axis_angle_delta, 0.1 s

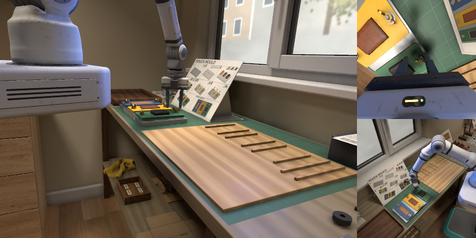R 588 171 64, 0 0 -100, 70 -71 0, 44. Base. Camera -95 -633 270, 64 73 -24, 76 -65 5

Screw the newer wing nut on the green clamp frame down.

position: -1.6 -1.4 0.0; rotation: -0.98 0.11 0.15 0.2; gripper: 4.4
base: 0.0 0.0 0.0
